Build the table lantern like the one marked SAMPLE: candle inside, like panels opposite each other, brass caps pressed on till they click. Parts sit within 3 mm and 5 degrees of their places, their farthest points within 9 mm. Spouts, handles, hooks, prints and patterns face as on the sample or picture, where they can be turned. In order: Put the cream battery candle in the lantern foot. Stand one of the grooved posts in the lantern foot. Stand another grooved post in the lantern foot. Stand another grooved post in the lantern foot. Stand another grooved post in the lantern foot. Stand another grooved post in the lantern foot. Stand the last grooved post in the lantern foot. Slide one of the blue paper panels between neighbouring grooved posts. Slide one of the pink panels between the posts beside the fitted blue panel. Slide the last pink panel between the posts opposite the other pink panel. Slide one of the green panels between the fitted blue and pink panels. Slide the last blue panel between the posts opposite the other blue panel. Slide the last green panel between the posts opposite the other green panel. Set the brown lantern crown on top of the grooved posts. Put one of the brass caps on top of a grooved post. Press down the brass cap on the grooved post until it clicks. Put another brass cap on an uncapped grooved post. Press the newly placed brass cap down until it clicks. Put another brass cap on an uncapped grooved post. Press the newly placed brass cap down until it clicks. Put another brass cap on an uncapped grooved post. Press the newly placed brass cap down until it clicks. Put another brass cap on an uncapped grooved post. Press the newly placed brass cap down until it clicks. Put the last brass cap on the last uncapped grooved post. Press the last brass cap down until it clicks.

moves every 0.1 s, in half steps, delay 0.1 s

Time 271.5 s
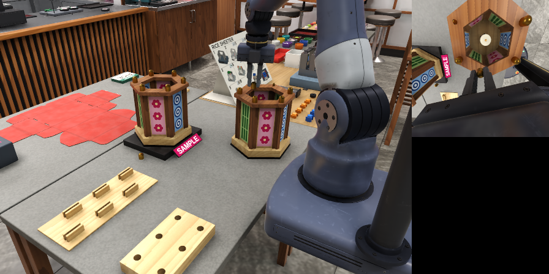C530 R540597502499600500598501479016e563490435

R572502585
R563502586
R552506578
R542510569
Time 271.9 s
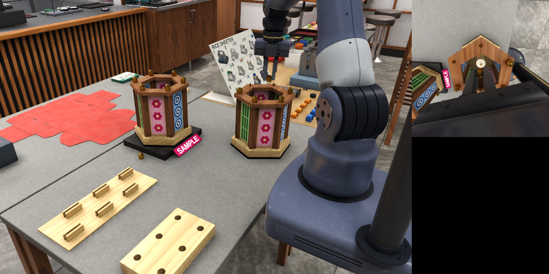C530 R555598520499600500598501479016e567495446

R527514547
R512514524
R505510508
R502506501
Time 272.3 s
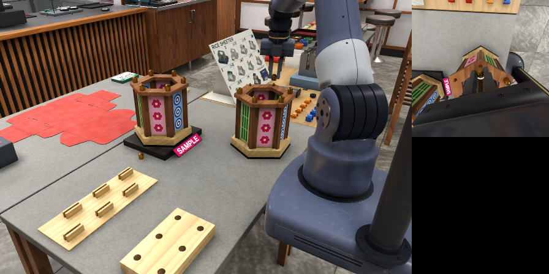C530 R560601529499600500598501479016e569501455

hold
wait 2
R500500500
hold
hold
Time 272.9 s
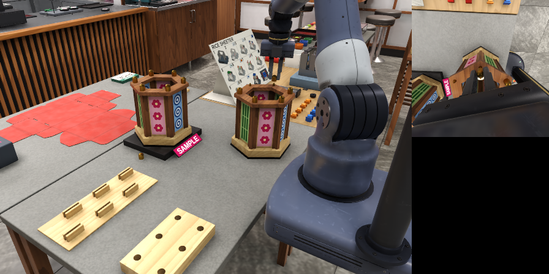C530 R560601529499600500598501479016e569501456

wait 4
R499498497
hold
hold
hold
R500506496500502500500
R500512496
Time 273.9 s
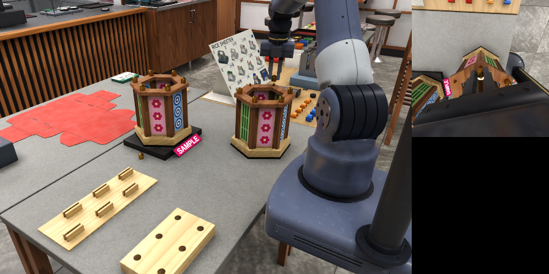C530 R560601529499600500598501479016e569501456

R501516498501502498500
R503516499
R501512498
R501506498
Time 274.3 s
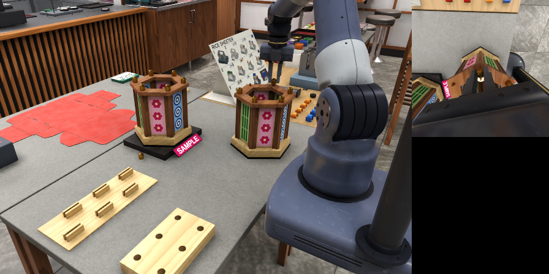C530 R560605529500600500597500477017e569502457

R500502500
hold
hold
hold
R501500498502500501510
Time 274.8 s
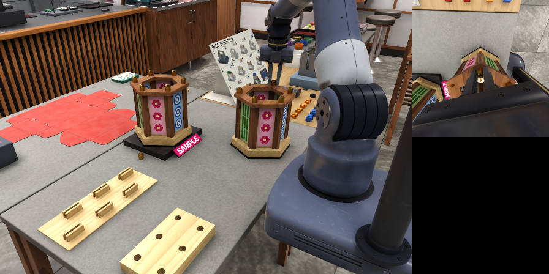C530 R560606529500600500597500477016e569502457

R501500498502500501508
R501500498500500500500
hold
R501492498
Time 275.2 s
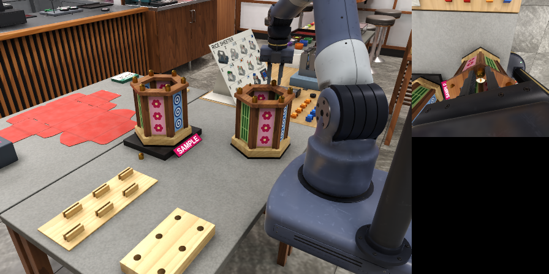C530 R560606529500600501597500477024e569502457

R501482498
R501476498
R501474498
R501480498
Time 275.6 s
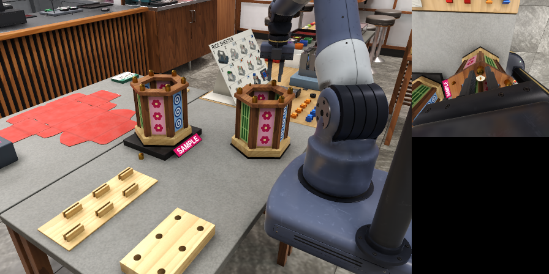C530 R560602529500600501597500477024e569501456

R500490500
hold
hold
R501500498500500500475
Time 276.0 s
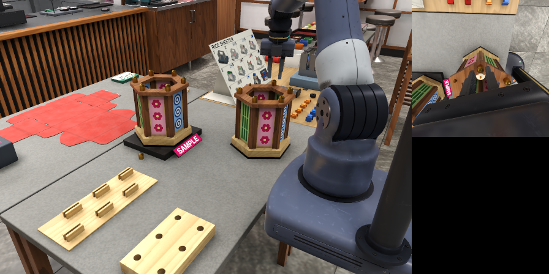C530 R560600529500600501597500477024e569501455

hold
hold
hold
hold
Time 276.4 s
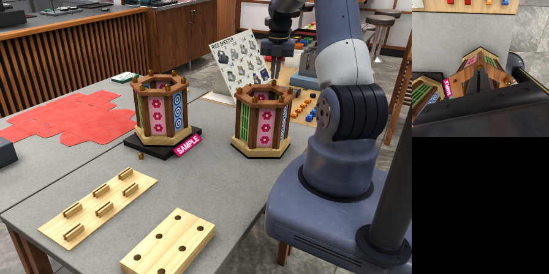C530 R560600529500600501597500477000e569501455

R499498497
R499502497
R501508498
R501516498
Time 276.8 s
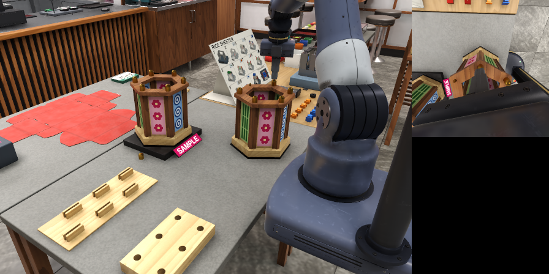C530 R560601529500600501597500477000e569501455

R501522498
R501526498
R501532498
R500536496
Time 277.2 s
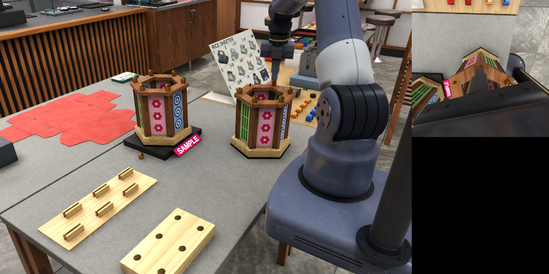C530 R560602529500600502597501477000e569501456

R500534496
hold
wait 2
R500518496
R498500495
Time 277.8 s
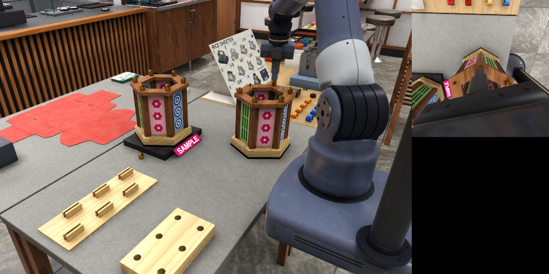C530 R560602529500600502597501477000e569501456

R489472489
R478446479500502500540
R457452462503502499540
R435478445503502499540
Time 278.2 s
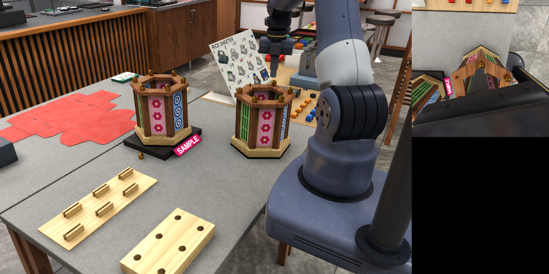C530 R558597527500600501597500477000e568499452

R420502440504504500535
R417514438504504500500
R414520439503502499500
R413520443503502499500
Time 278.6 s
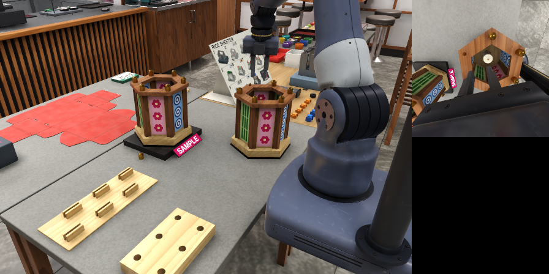C530 R542596515501600504597500474034e563494443

R410520449503504499500
R408520450504504500500
R406520454504504500500
R405520457
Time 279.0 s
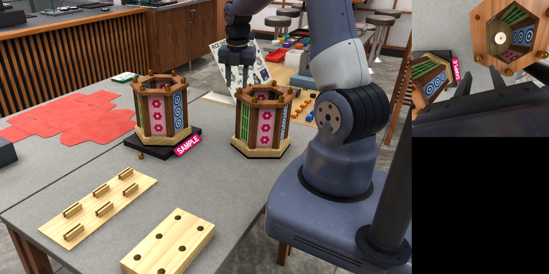C530 R522600503502600507596500472042e554493438

R404520461503502499500
R404518466504504500500
R401520469
R401520473504502501500
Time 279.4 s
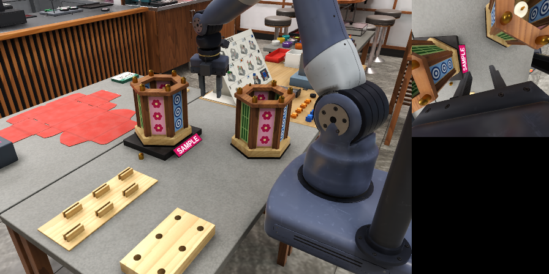C530 R501604494504600509595499470042e544496437

R402520478504504500500
R401518479504504500500
R398520482
R398520487503502499500
